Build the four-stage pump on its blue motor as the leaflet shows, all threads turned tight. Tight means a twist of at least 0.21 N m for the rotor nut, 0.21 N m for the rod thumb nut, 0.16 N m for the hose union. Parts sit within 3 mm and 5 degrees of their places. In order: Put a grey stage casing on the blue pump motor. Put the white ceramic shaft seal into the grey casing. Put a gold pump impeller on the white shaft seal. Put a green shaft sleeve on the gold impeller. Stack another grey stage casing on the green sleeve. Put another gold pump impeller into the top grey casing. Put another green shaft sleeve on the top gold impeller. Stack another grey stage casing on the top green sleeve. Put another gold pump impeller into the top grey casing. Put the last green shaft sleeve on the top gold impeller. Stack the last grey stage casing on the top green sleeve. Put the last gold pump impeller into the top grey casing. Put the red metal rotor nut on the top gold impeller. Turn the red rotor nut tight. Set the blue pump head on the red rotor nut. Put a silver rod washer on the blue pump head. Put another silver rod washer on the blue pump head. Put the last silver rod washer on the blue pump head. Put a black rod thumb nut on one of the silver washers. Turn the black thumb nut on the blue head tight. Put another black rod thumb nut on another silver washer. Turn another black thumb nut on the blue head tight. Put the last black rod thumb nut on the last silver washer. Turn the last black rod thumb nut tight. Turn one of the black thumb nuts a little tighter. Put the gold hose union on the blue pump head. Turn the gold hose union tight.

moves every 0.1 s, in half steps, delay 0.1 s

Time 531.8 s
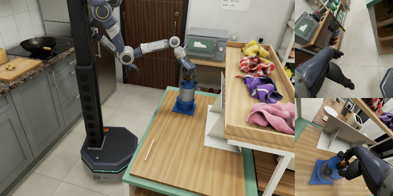C532 R566653555500600500589500455030t514524625i524569626m506569626r490541559l478540553e467625568 L471715685500600500403500474096t515512623i521394624m504394625r487393622l472396602e391611665

R498500499500396500500t501500500i500501499l501498503e504502441
R497502497500398500500l501498503
R497500497500396500500r500500502l501499503
R496498499502394501500
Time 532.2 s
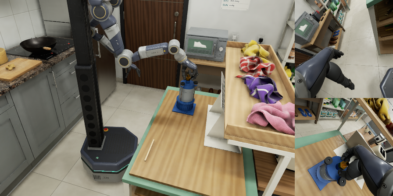C532 R566653555500600499595500530031t515523625i524570625m506569626r490540561l479538556e472623558 L471715685500600500403500474096t515512623i521394624m504394625r487393622l472396602e391611665

R497498500502398501500t500506500i500495500m501494500r500500505l500501503
R498498499501416498500
R497498497501446498500i500495500m500494500
R496498499500494500500t499500500i500495500
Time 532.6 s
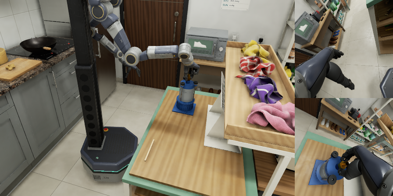C532 R566653555501600500555500584025t516526625i524566625m507565626r490540566l479539559e483615550 L471715684500600500403500474096t515512623i521394624m504394625r487393622l472396602e391611665

R497498500499540502500i500495500m500499499
R497500500499578502500t499507498i499498499m500496498
R497500500500598500500t502515496i499497498m500493497r500500497l500500498
R496500499501604498500t503518495i499495498m499491497
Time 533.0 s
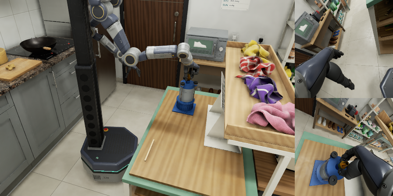C532 R566653555500600500582501558023t514526625i524564625m506565626r490540566l479539560e473622556 L471715685500600500403500474096t515512623i521394624m504394625r487393622l472396602e391610665

R498498499501604498500t503519495i499493498m499489496l501500497
R500498500500604500500r500500497e474510551
R499498502500604500500t502517495l501501497e494500565
R499498502500602500500r500500497
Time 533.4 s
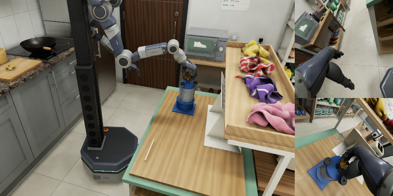C532 R566653555500600500599500483021t516528624i524564625m506564626r491540562l479539556e467625567 L471715684500600500403500474096t515512623i521394624m504394625r487393622l472396602e391611665

R499498502500602500500
R497498500499606502500t501517495r499500497l500500498
R498498499499606502500
R497498500500590500500
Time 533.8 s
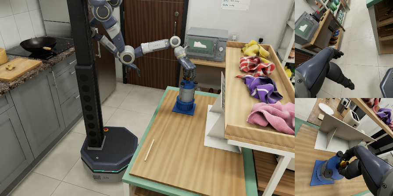C532 R566653555500600500558500418021t516528624i524564625m506564626r490540559l479540554e476619575 L471715685500600500403500474096t515512623i521394624m504394625r487393622l472396602e391611665

R497496500500568500500r500501498l500501498
R497496500500540500500
R497496500500516500500
hold
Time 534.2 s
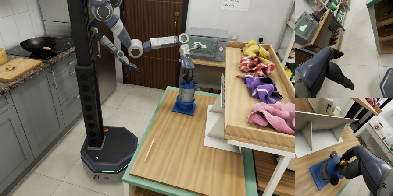C532 R566653555501600500518500402021t516528624i524564625m506565626r490541557l478541552e483614579 L471715685500600500403500474096t515512623i521394624m504394625r487393622l472396602e391611665

Rr500502499l500501499
R497498500500498500500t501515496m500491496r500501499
R497496500500480500500t500506499i499497500m500496499
R497496500500458500500t500499500i500501500m500501500r500499501l500499501
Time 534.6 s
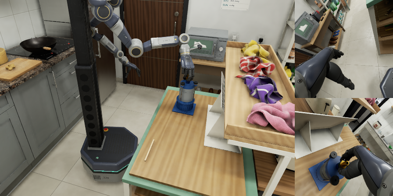C532 R566653555500600500524500403022t516528624i524564625m506565626r490542556l478542551e481615578 L471715685500600500403500474096t515512623i521394624m504394625r487393622l472396602e391610665

R497496500502430501500t499498500i500502500m500502500r500499501
R498496499502406501500t499497500i500503500m500503500
R498496499500396500500t499496500i500503500m500504500
R497496497498396499500t500497500
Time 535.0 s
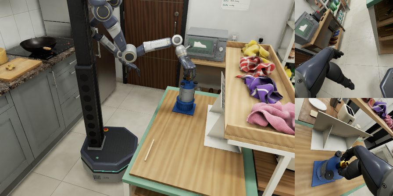C532 R566652556499600500577501437028t516525625i524568626m506568626r490541557l478541552e470623572 L471715685500600500403500474096t515512623i521394624m504394625r487393622l472396602e391611665

R497498497501396498500t500499500
R498500499501398498500i500501500r500500503l501498502e493506448
R498500499500398500500m500500499r500499504l501498506
R497502497500396500500t499500500r499501505l501499505
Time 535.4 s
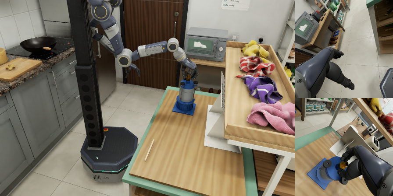C532 R566652555500600499600500509031t516524625i524569626m506570626r490541559l479539554e468624562 L471715685500600500403500474096t515512623i521394624m504394625r487393622l472396602e391611665

R497500500502394501500r500499505
R497498500502394501500r500500504l500500502
R498498499501404498500t500506500i500494500m501495500r500499504l500500503
R497498497501424498500
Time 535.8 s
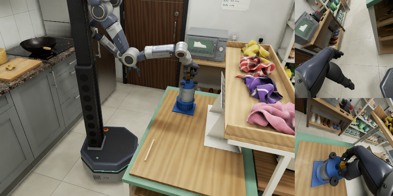C532 R567652555500600500565500576029t515524625i524568626m506569625r490540565l479539558e480617553 L471715685500600500403500474096t515512623i521394624m504394625r487393622l472396602e391610665

Rt500506500i500494500m500495500r500500501
R497498500500514500500t500500499i499499500m500495500
R497498500500558500500t499505498i499496499m500498499
R497500500500590500500t501513497i499494498m500496498r500500498l501500498
